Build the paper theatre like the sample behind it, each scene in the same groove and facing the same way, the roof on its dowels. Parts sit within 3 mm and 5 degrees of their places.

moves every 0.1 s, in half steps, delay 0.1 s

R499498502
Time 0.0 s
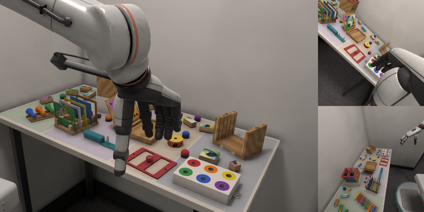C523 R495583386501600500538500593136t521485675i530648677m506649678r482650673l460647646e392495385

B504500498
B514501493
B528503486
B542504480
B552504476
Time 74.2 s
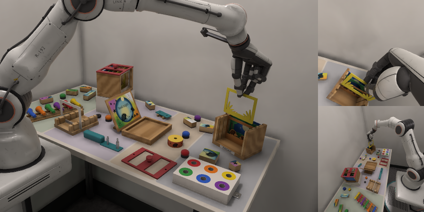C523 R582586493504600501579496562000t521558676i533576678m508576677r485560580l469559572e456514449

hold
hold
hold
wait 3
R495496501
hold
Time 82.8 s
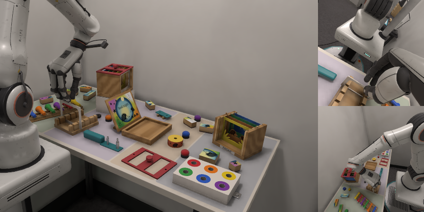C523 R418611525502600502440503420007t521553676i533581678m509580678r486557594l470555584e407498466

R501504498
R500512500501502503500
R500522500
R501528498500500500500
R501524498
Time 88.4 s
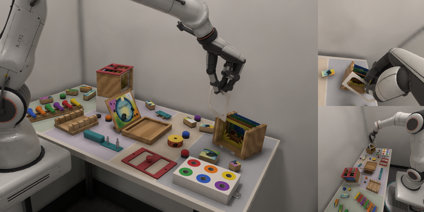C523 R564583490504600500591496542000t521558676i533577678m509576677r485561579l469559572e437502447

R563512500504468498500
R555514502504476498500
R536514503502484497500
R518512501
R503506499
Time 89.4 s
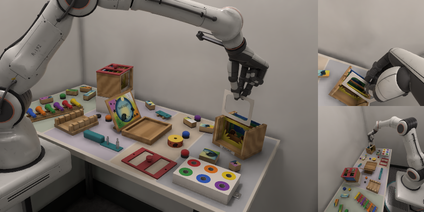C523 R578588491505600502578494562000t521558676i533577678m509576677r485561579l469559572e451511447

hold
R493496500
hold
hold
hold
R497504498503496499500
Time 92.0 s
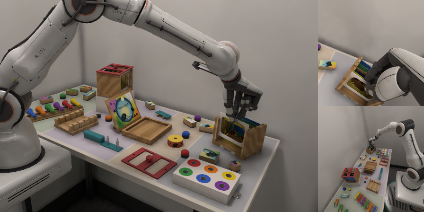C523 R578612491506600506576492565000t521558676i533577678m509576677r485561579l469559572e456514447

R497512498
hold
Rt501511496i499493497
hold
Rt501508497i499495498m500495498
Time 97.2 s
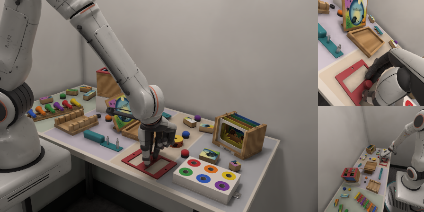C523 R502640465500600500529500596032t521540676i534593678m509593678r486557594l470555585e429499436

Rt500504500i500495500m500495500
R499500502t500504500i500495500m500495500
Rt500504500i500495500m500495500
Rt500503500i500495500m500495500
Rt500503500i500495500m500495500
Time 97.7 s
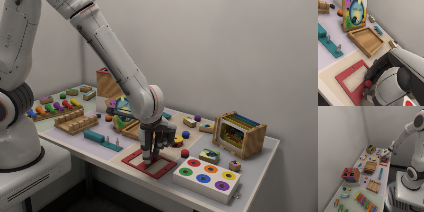C523 R502640465500600500529500596019t521546676i534586678m509586678r486557594l470555585e429499436

Rt500504500i500494500m500495500
Rt500499500i499500500m500495500
Rt500503499i499497499m500499499
Rt501511497i499494498m500497498r500500497l500500497
Rt501515496i499493498m499496497r500500496l501501496
Rr500500496
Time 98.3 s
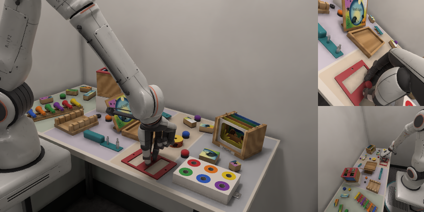C523 R502640465500600500529500596015t521546676i534583678m509582678r486557593l470555584e429499436

Ri498492497m500495498r500500496l501501496
Rr500500496
Rr500500496l501501497
Rr500501496l500501497
hold
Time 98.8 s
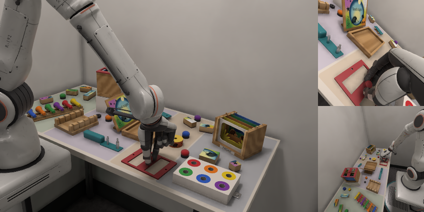C523 R502640465500600500529500596013t521547676i534583678m509581677r486557587l470557578e429499436

R498498499r499501496l500501497
R500492500
R500480500r499501497l500501497
R500458500
R502434501r500502498
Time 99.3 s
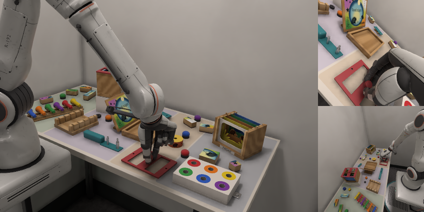C523 R502637465500600500529500596013t521547676i534583678m509581677r486558581l469559573e425497436

R516420508t502514496
R539416516500502500500t502516495i498491497m499495498r500502499
R566426526500504500500t502518495i498490497m499494498
R584444531500506500500i498489497
R595458536500508500500
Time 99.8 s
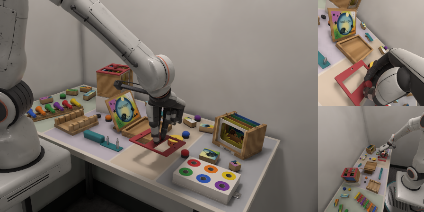C523 R511618468501600500531500595013t521548676i534583678m508581677r486560580l469559572e420496437

R598464538500508500500i498488496m500493497
R601470542501510498500
R602474540502510497500
R600476539502510497500
R602478540502510497500
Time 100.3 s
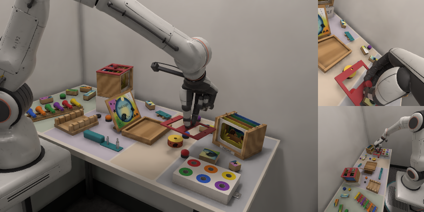C523 R538609478500600499538501592012t521548676i535583679m509581677r486561580l469559572e436502440

R602480540500510496500
R600482539500510496500
R600482539502510497500
R597486537503510495500
R589490535501510494500
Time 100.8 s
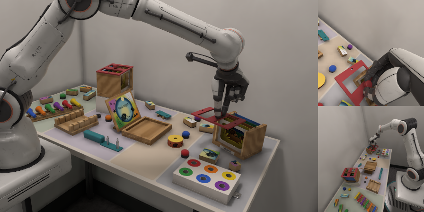C523 R568603490499600500547501588012t521548676i535583679m509581677r486561580l469559572e459517446

R579494531500510496500
R565502525
R549510520502504497500
R526514511
R508510502500502496500
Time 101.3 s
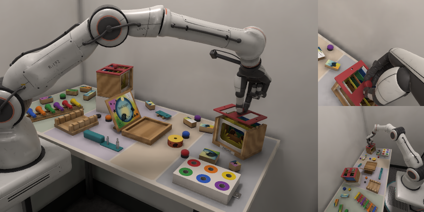C523 R585603497500600500552501585012t521548676i535583679m509581677r486561580l469559572e471531450

R501504498
hold
R498498499501500498500
hold
hold
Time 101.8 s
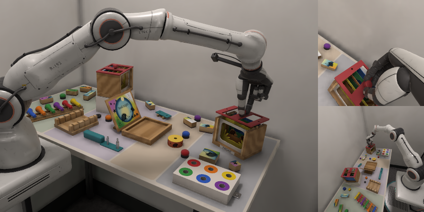C523 R587605497501600500553499585012t521548676i535583679m509581677r486561580l469559572e471531450

R496502500503500499500
R497504498504502498500
R497506498504502498500
R496504500
R496506500
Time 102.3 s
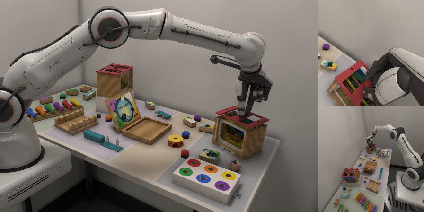C523 R587606497502600502554497584012t521548676i535583679m509581677r486561580l469559572e470530449

R498506499503502499500
R498508499
R497508498500500500500
R496508500t503518495m500494498
R497508501
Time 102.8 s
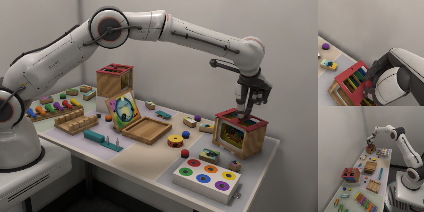C523 R587609497502600503554496584012t521548676i535583679m509581677r486561580l469559572e470530449

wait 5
R496498500
hold
hold
Rt502514496i497490497m500495498
Rt501505499i499496499m500498499
R497498498t500499500i500501500m500501500
Rt500499500m500501500
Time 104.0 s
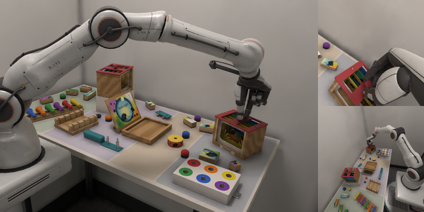C523 R587610497503600503554496584014t521548677i535584679m509582678r486561580l469559572e471530449

Rt500498500i500502500m500502500
Rt500498500i500502500m500502500
Rt500495500i500506500m500506500r500499501l500499501
Rt500491500i499508499m500511500r500500505l500498505
Rt501491500i499506499m500509500r500498505
Rt501493500m500504500r500498509l501498508
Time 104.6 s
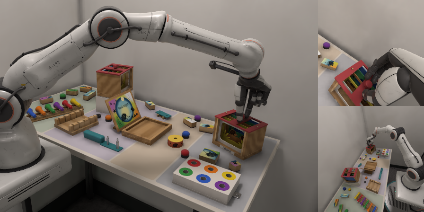C523 R586610497502600503554496584033t521539677i534593678m509593678r486560584l469557576e470530449

Rr500498507l501500505
Rr500499507l500501504
Rr500500503l500500502
R497496501t499500500i500499500r500500502l501499503
R497494501t500501500r500500501
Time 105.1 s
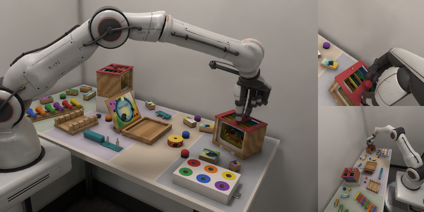C523 R587610497502600503554496584036t522536677i534593678m509593678r486557593l469557583e470530449

R497490501t500503500
R497482498t500504500
R497462498
R495440497t500498500i500504500m500503500
R477422491t500492500i500509500m500509500
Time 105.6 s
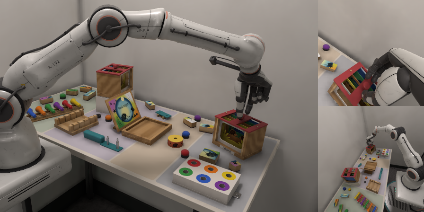C523 R586602497503600503554496584033t522539677i534593678m509594678r486557593l470556584e469528449

R454416484t500488500i500512500m500512500
R441420478i500509500
R439434477
R447458480
R460480485
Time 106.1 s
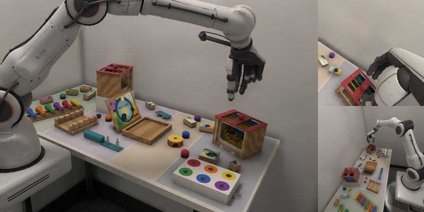C523 R574585492504600503554495584057t521527677i534606678m509606678r486557593l470556584e457516446

R477498491
R489506496
R497506498
hold
hold
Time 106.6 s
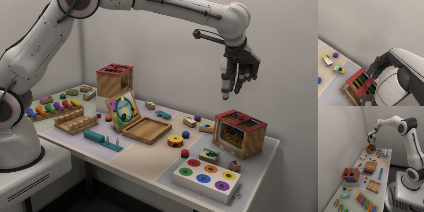C523 R570585491503600503554496584057t521527677i534606678m509606678r486557593l470556584e453512445

R496498500
hold
hold
hold
hold
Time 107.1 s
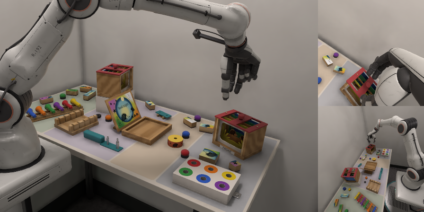C523 R570585491502600503554496584057t521527677i534606678m509606678r486557593l470556584e453512445

hold
hold
hold
hold
hold
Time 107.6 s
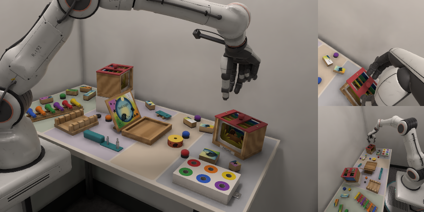C523 R570585491502600503554496584057t521527677i534606678m509606678r486557593l470556584e453512445

done
